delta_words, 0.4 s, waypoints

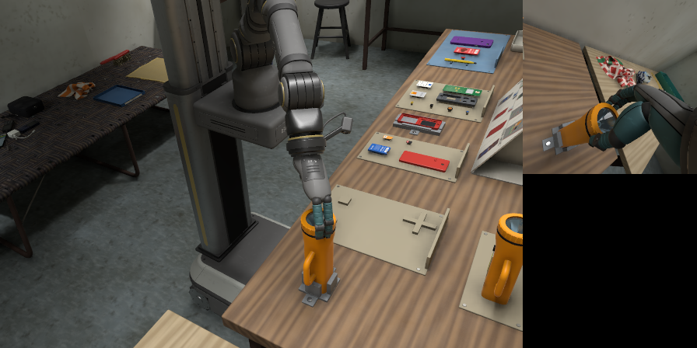R 57 506 551, 1 100 1, 5 1 -100, 52, tips 13 6 105, 21 71 106, 5 72 105. Camera 1460, -5 59 81, 100 8 0

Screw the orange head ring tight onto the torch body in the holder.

R right 0 cw 15 close 15t501528495i498487499m500486497
